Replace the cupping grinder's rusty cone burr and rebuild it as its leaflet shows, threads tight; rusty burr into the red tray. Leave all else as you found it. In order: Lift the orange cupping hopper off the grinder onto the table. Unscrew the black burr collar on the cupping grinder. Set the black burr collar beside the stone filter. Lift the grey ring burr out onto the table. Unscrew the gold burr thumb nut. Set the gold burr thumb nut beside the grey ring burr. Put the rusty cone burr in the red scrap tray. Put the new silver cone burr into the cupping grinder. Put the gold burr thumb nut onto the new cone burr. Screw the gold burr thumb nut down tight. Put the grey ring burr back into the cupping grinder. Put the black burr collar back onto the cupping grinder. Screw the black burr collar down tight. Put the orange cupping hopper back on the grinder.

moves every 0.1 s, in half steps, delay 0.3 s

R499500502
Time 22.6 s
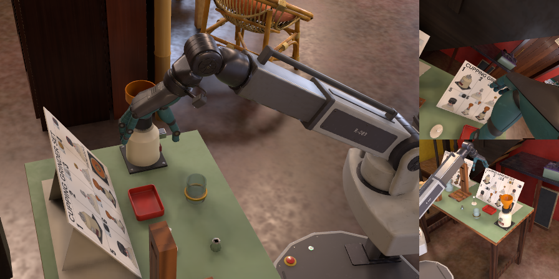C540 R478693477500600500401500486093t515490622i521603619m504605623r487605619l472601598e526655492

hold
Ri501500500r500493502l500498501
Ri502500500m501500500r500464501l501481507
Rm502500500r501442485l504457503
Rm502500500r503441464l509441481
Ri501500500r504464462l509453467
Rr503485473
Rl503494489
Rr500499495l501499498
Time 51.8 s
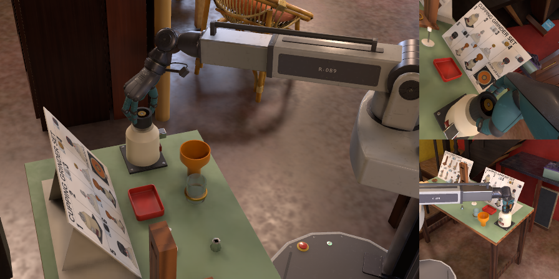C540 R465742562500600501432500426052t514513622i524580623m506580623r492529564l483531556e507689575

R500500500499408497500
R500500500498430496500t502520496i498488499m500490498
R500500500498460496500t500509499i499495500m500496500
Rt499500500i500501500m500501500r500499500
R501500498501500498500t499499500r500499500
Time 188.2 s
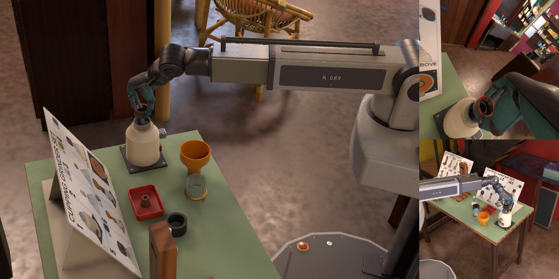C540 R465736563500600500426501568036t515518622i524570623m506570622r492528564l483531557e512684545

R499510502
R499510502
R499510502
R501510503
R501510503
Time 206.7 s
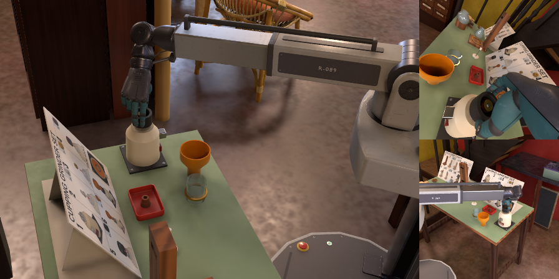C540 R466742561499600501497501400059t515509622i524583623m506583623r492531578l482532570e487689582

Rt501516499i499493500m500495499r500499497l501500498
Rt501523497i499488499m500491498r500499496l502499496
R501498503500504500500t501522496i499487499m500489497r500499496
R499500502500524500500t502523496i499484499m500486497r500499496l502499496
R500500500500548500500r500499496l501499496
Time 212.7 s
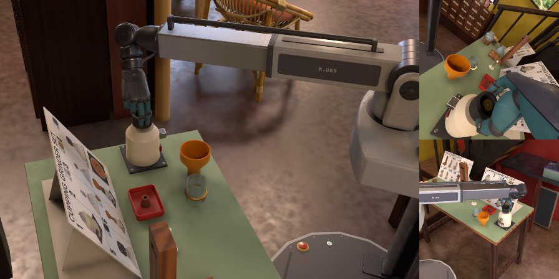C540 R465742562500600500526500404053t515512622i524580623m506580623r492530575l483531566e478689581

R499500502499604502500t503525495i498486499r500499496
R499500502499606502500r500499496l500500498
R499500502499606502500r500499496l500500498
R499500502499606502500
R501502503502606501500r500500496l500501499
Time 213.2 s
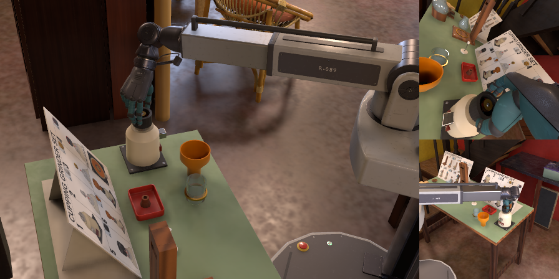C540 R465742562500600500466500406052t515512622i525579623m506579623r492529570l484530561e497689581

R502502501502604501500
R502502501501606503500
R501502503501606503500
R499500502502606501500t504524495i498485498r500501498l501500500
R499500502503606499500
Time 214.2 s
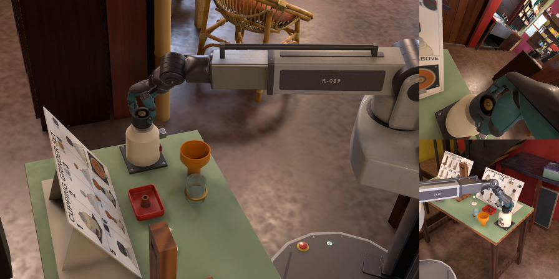C540 R465742562500600499433501574052t516512622i524580623m506580623r492529565l483531556e511689544

R499500502501602498500
R499500502501586498500
R499500502499564497500t501518496i499488499m500491498
R499500502499534497500t501506499i500496500m500497499r500500499
Rt500499500i500501500m500501500r500499500
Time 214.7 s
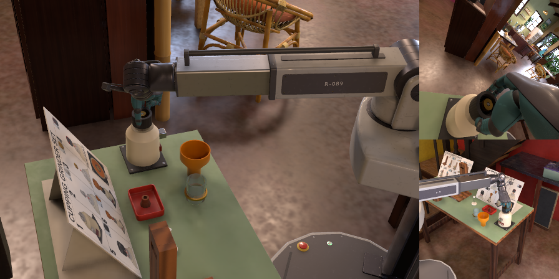C540 R466742562499600500524501597052t516512623i524580623m506579623r492529565l483531556e488689535

R501500503501500498500r499500500
R501500503501492498500t500499500r500501500
R499500502500474500500t501499500i500501500m500501500r500501500
R499500502500450500500t500497500i500503500m500503500r500500499
R499500502500424500500t500494499i500508500m500508500r500500503l500500502
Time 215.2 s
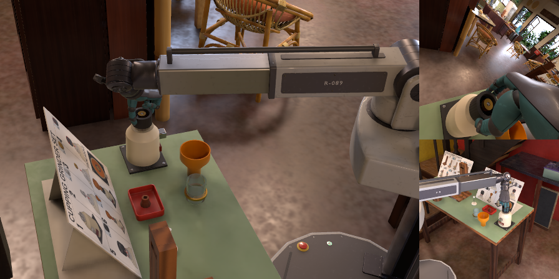C540 R466742562499600500551500586056t516510623i524582623m506581623r492528565l484531557e480690537

R499500502500406500500t499494499i500508500m500508500r499501507l499500508
R499500502500398500500t499498500r499501506l499500506
R499498502500396500500t499500500i500501500m500502500l499502507
R500500500499394502500r500501503l500501506
R502500501499394502500r500501503l500501506
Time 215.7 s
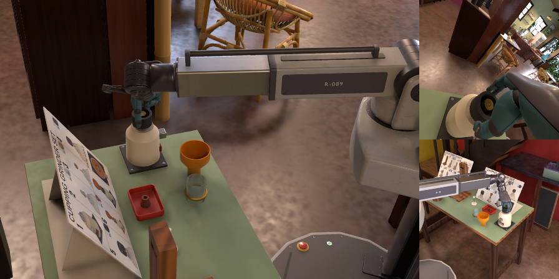C540 R465743562500600500499500600069t516505622i524589623m506588623r492529569l483531560e494690535

R501500503501396503500r500501503
R499500502498396503500r499501503
R499500502498396503500l500501502
R501498503499396502500r500500501
R501498503497396501500
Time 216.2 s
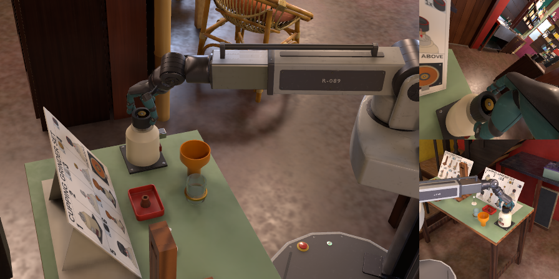C540 R465743562502600501417501555070t515505622i524590623m506590623r492531576l482532568e514689547

R499500502497394501500
R499500502497396501500
R499500502496394500500t500501500i500499500m500498500
R499498502497394498500t500505500i500496500m500495500
R499498502498394499500i500495500m500495500
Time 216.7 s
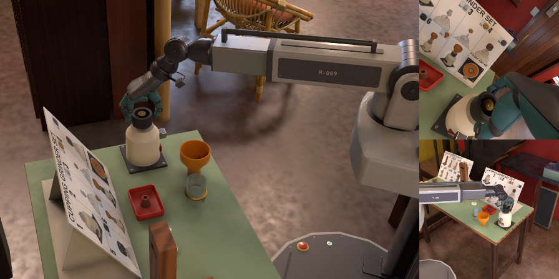C540 R465743562500600502407501463070t515505622i524590623m506590623r491531578l482532570e513689569

R502500501498394499500i500494500m500495500
R501500503498398496500t500503500i500494500m500495500
R499498502498416496500t499500500i500493500m500495500
R499498502499436497500t499497500i500494500m500495500
R500498500499464497500i500499500m500495500
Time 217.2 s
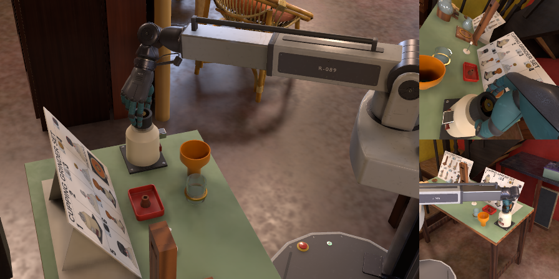C540 R466743561499600501479501402061t515509622i524585623m506585623r492531578l482532570e492689582

Rt500501500i500499500m501500500
R501500503t501511499i499495500m500497499r500499498l501500499
Rt501520498i499490500m500492498r500499496l501499496
R501500503500504500500t502524496i499487499m500488497r500499496l502499496
R499500502500524500500t502522496r500499496l502499496
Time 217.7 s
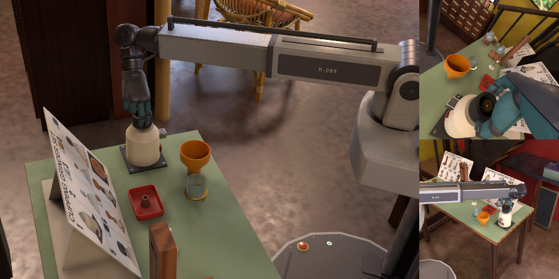C540 R465742561500600500527500404057t515508622i524580623m506579623r492531578l482532570e478690580

R499500502500548500500t502523495i499485498m500486497r500499496l501500496
R500500500500574500500r500499496l501499496
R499500502499594502500r500499496l501499496
R499500502499604502500r500499496l501500496
R499500502499608502500r500499496l500500497
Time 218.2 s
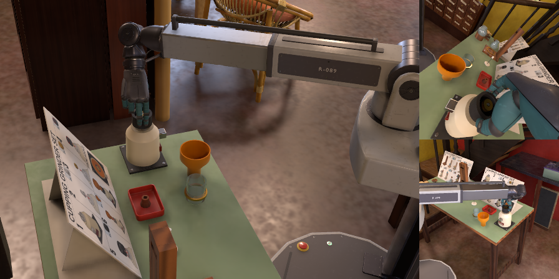C540 R465742562500600500510500400052t515512622i525579623m506579623r492530573l483531564e482690582

R499500502499606502500r500499496l500500498
R501502503499604502500t503523495r500500496l500500498
R501502503501606503500
R502502501502606501500
R502502501502606501500r500500497
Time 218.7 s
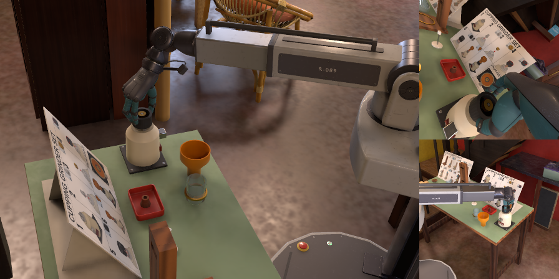C540 R465742562501600500432501426052t514512622i525578623m506579623r492528568l484531559e506689576

R500502500502606501500
R502502501502606501500
R501500503502606501500
R501500503503604499500
R500502500503606499500
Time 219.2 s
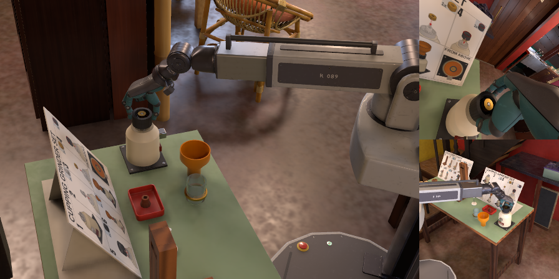C540 R465743562501600499403501525052t514512622i525579623m506580623r492528565l483531556e517689556

R500500500503608499500
R501500503501606498500
R501500503501606498500
R500500500501602498500
R500500500499586497500
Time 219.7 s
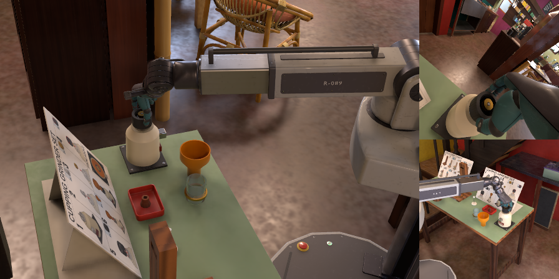C540 R465743562499600499467500594052t515513622i525579623m506580623r492528564l483531556e503689538

R500500500499564497500t502517497i498488499m500489498
R499500502499534497500t501506500i499496500m500496500r500500499
R499500502499510497500t500499500i500501500m500501500r500500501
R499500502501498498500r499500500
R499500502500492500500i500501500m500501500r500500499
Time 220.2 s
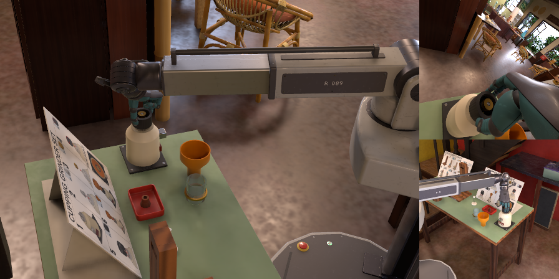C540 R466743562499600500547501588052t515512622i525579623m506580623r492528564l483531556e481690536

R501500503500474500500t500499500r500500499
R501500503500450500500t500497500i500502500m500503500
R499500502500424500500t499493499i500507500m500507499r500500503l500500503
R499500502500406500500t499493499i499508500m500508500r500500505l499500508
R499500502500398500500t500497500m500505500r499502508l499500506
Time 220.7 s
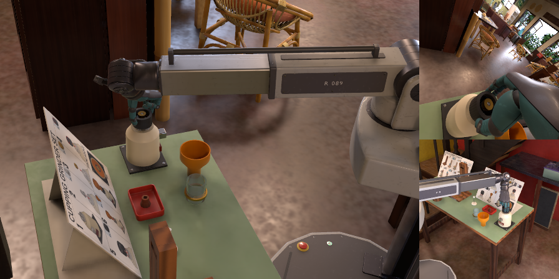C540 R465743562500600500543500590056t516510623i525582623m506582623r492528565l483531556e482690536

R499500502500394500500r499502506l499501509
R500500500501394503500t500502500r500501503
R502500501501396503500r500501503l500501503
R501500503499396502500r500501503l501501502
R499500502499394502500l501501502
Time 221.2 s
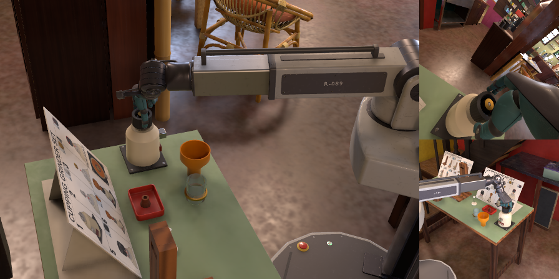C540 R465743562501600500461501592071t515504622i524590623m506590623r492530573l482531564e503689538

R499498502498394503500r500501502l500501502
R501498503497396501500l500501502
R500498504497396501500
R499500502497394501500
R499500502496394502500l500500501
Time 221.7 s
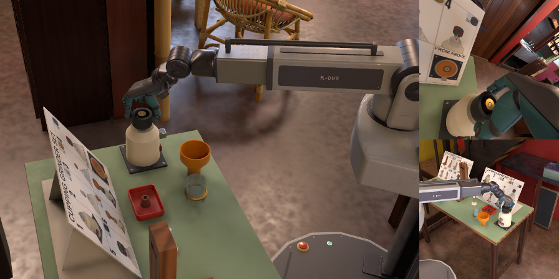C540 R465743561501600501404501529070t515505622i524590623m506590623r492531577l482532569e517689556

R499500502497394501500t500502500i500499500m500498500
R499500502498394499500t500505500i500496500m500495500
R499500502497396498500i500495500
R501498503497396498500i500494500m500495500
R501498503499398497500t500501500i500494500m500495500
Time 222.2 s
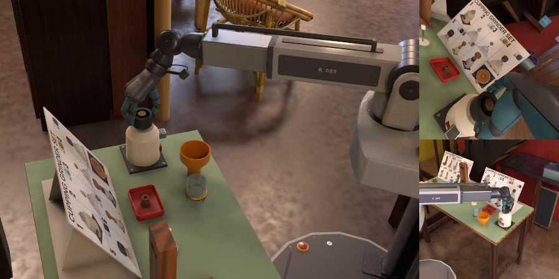C540 R465743561500600502429501430069t515505622i524590623m506590623r492532578l482532570e506690576

R500500500499414497500t500497500i500493500m500495500
R499500502499436497500i500494500m500495500
R501498503499464497500i500494500m500495500
Rt499500500i500499500m500499500
Rt500510500i499495500m500496499r500499498l501500499
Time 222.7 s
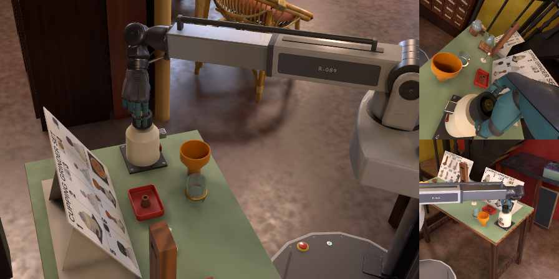C540 R466743561499600501512501401057t515509622i524580623m506582623r492532578l482532570e483690581

Rt501518499i499491500m500492498r500499496l501499496
R499500502500502500500t502527495i499485498m500486496
R499500502500516500500t503539489i498478496m499479493r500499496l501499496
R499500502498534499500t504542486i498476495m499477492r500499496l502500496
R499500502498556499500t504545484i497472494m499474491r500499496l502500496
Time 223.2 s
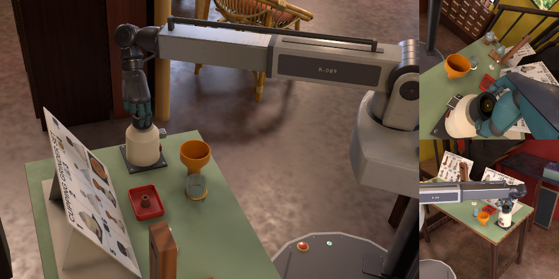C540 R466743561500600500527500404054t515510622i523579623m506579623r492531577l482532569e478690581

R499500502499574502500r500499496l501500496
R499500502499592502500r500499496l500499496
R499500502499604502500r500499496l500499496
R499500502499608502500r500499496l500500497
R499500502499610502500r500499496
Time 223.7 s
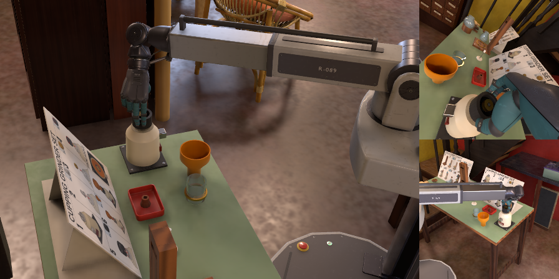C540 R465743561500600501488501401051t515512623i524578623m506579623r492529571l484531562e488690582

R498502503499612502500
R500502504501612503500r500500497
R501500503501610503500
R501502503501606503500
R501500503502598501500
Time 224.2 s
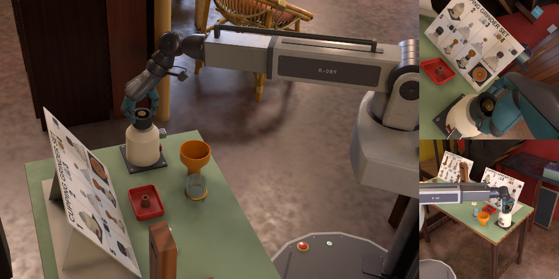C540 R465743562501600500410501457051t515512623i524578623m506579623r492528566l483531557e511689571

R501500503502586501500
R501500503502568501500
R501500503503550499500
R501500503503534499500
R502500501503526499500
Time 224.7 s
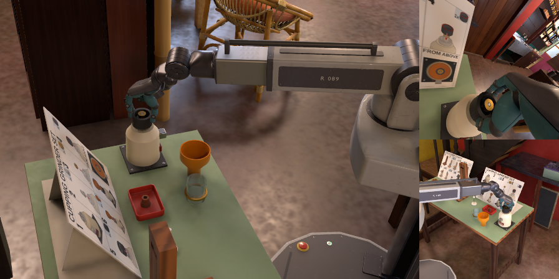C540 R465743562500600499412501547051t515512623i524578623m506579623r492528565l483531557e516689550

R501500503502522501500
R501500503502520501500
R502500501502520501500
R502500501500522500500
R502500501500522500500
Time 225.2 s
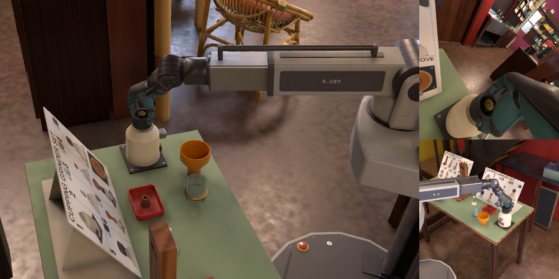C540 R465743562500600499432500573051t515512623i524578623m506579623r492528565l483531557e511690543

R502500501503520499500
R502500501503520499500
R502500501500522500500
R502500501500522500500
R502500501500520500500
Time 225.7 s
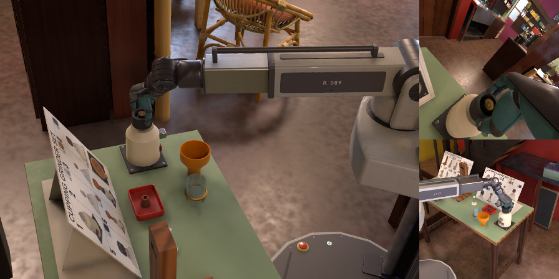C540 R465743562500600500448500585051t515512623i524579623m506579623r492528565l483531557e508690540

R502500501500520500500
R502500501503522499500
R502500501503522499500
R502500501500522500500
R502500501500522500500t508543483m499472491r499501498
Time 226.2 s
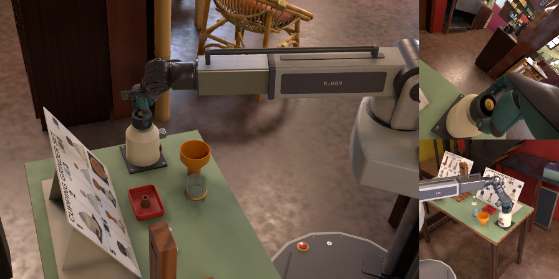C540 R465743562500600499465501594051t514513623i524578623m506579623r492528565l483531557e503690538

R502500501501522498500
R502500501501522498500
R502500501500522500500
R502500501500518500500
R502500501500512500500t510543483l501500500
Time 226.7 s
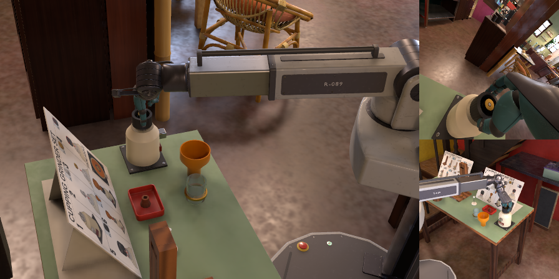C540 R465743562500600500484500599051t512513623i525578623m507580623r492529564l483531557e498690536

R502500501500510500500
R502500501501510498500
R502500501501508498500t511543483
R502500501500508500500
R502500501500510500500
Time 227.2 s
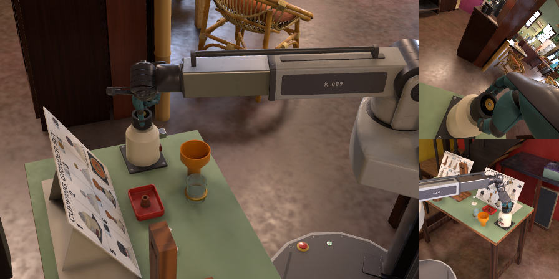C540 R465743562499600500498500600051t512513623i525578623m507580623r492529564l483531556e494690535

R502500501500510500500
R502500501500508500500t511543483i496471494
R502500501500508500500
R502500501500510500500
R502500501500510500500
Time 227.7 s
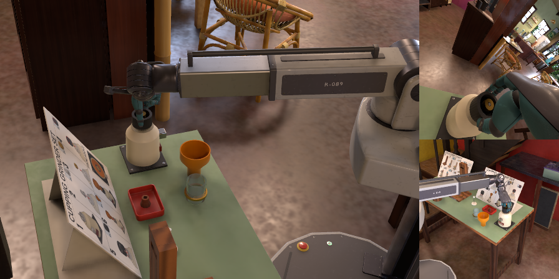C540 R465743562500600500504500600051t513513623i525578623m507580623r492529564l483531556e493690535

R501500503500498500500t513543482
hold
Rt514544482
hold
hold
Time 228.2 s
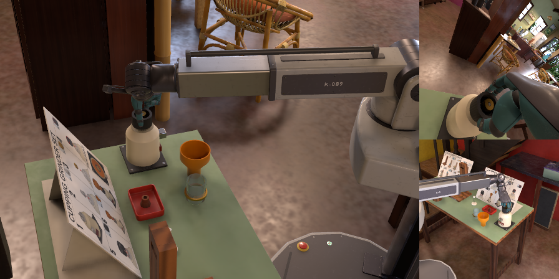C540 R465743562500600500507500600051t512513623i526578623m507580623r492529564l483531556e492690535

Rt509528493i496482498m499482496r500500499
Rt502505500i499497500m500497500r500500499l500500501
R499498502t500499500i500501500m500501500r499500500l499500500
Rr499500500l501500500
Rt501500500i500501500m500500499r500501500l501500500
Rm500501500r501500500
Rt501497500i500504500m500504500
Rt502495499i499507500m499507500r500500503l500499504
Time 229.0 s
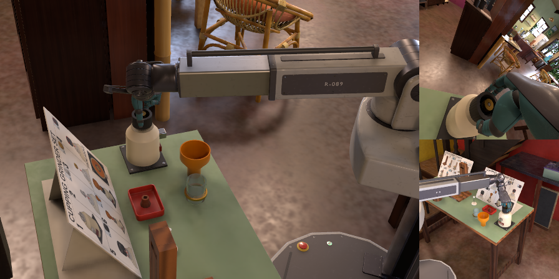C540 R465743562500600500506500600056t512510623i526580623m507582624r491529564l483531556e492690535

Rt502494499i498508499m499508499r499501506l500500509
Ri498506499m499507499l500500507
Rt501499500m500503500l500500506
Rm500499500r500501503l500502507
R501492503t500497500i500504499m500502500r500501503
R501472503t500493500i500507499m500506500r500501503
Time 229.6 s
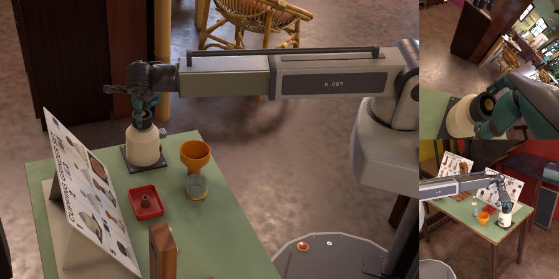C540 R465743562499600500507500600071t515504622i524589623m506591623r492530571l483530563e492690535

R502458501t500490500i500509498m500510500r500501503
R504454500t500489500i500509497m500511500l500501502
R516464496i500507498
R539482485500504500500
R563502474500508500500
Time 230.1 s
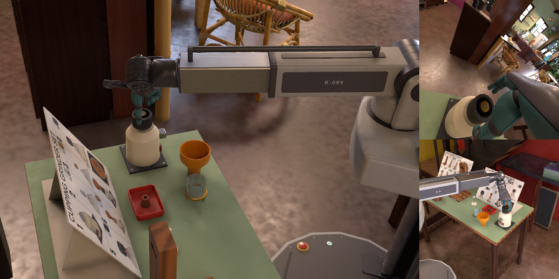C540 R465737562499600500507500600084t515498622i524597621m506598623r492531576l482532569e492685535

R584518468499510497500
R592528465499512497500
R593536464500516500500
R587540465500516500500
R579542467499512497500
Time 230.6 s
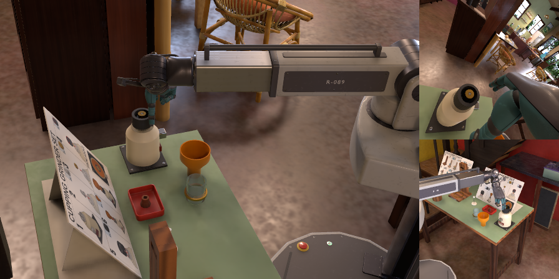C540 R478734557499600500511500599093t515490622i524604619m506605623r492532578l482533570e504683530

R563540474499510497500
R548536481
R531530490498504499500
R517522494498504499500
R506516497
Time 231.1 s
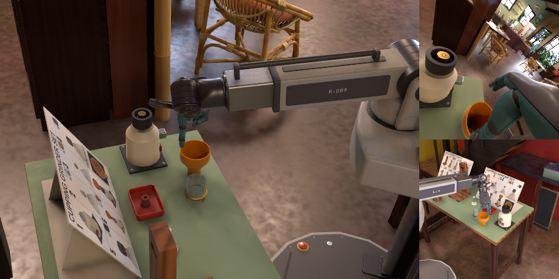C540 R500745547499600501523499597093t515490622i524604619m506605623r492532578l482533570e522691522

R502510501
R501506503
hold
hold
hold
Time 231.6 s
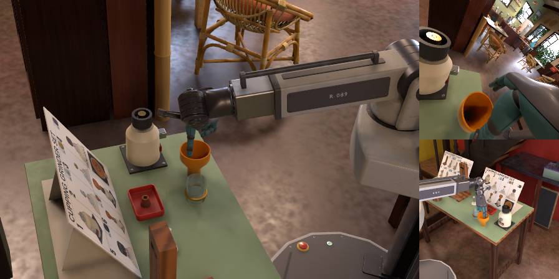C540 R505750545500600500526500597093t515490622i524604619m506605623r492532578l482533570e526696521

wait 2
R501514503
R502528501498498499500t500502500i500498501m500498500
R502532501t500505500i500496502m500495500
R499530502
R498526503t500504500i500496501m500495500
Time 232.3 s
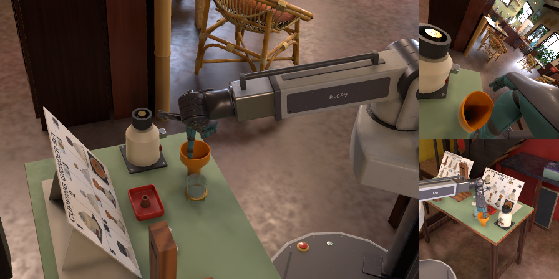C540 R506753545500600500525500597093t515490622i524604619m506605623r492532578l482533570e526697521

R498518503t500504500i500495501m500495500
R501510503t500504500i500497501m500495500
Rt500499500i500504499m500495500
R499504502t500504500i499487502m500498500
Rt500514501i499481503m500494501r500499497l501499498
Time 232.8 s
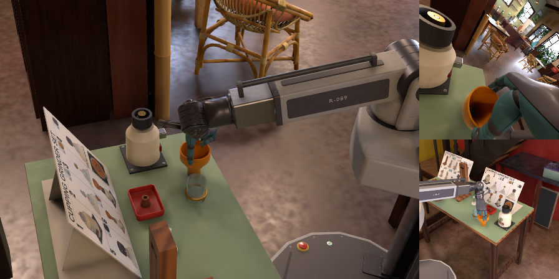C540 R506759545500600500525500597086t515496622i524598621m506598623r492532578l482533570e526703521

Rt501524500i499479502m500490500r500499496l502499496
Rt501527500m500489500r500499496
Rm500491500r500499496l502500496
Rt502526500r500499496l501499496
R499498502r500499496l501499496
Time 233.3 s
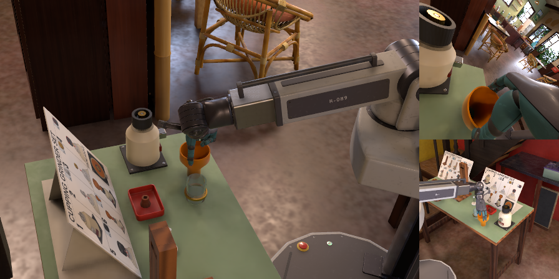C540 R506759545500600500525500597083t515496622i524594622m506594623r492531575l482532567e526703521

R499478502500498500500r500499496l501499496
R498454503500494500500r500499496l501500496
R493428505500486500500r500499496
R484410507500478500500r500499496l500500498
R474404513500470500500r500500496l500501498
R464404518500464500500
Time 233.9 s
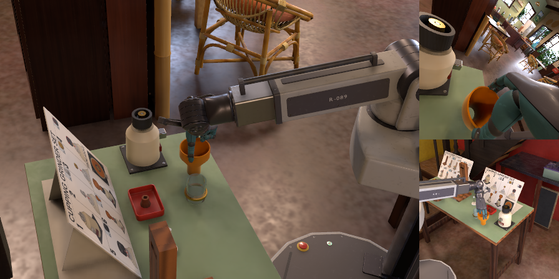C540 R506755545500600500523500597082t514496622i524594622m506594623r492529569l483530560e527699521

R452408523500460500500
R443416527502460501500
R436422530502458501500
R428428532500458500500
R421438537500458500500t503527500i498483502r499500498
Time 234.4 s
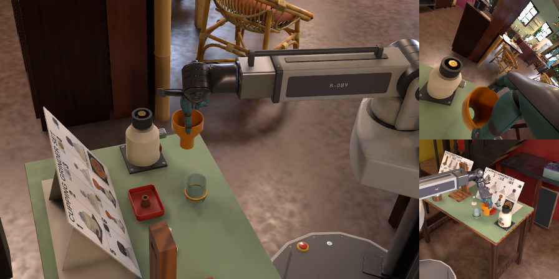C540 R498730548501600499494501600082t514496622i524594622m506594623r492529565l483531557e527679524

R416450537501462503500
R418466538501468503500
R424484535499474502500
R443506527499482502500
R462522517501488503500
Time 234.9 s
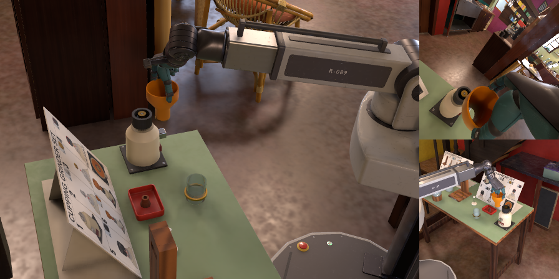C540 R478712557501600500458500591083t515496622i524594622m506594623r492529564l483531556e518664534

R481524510
R493520505499496502500
R498514503
hold
R501502503
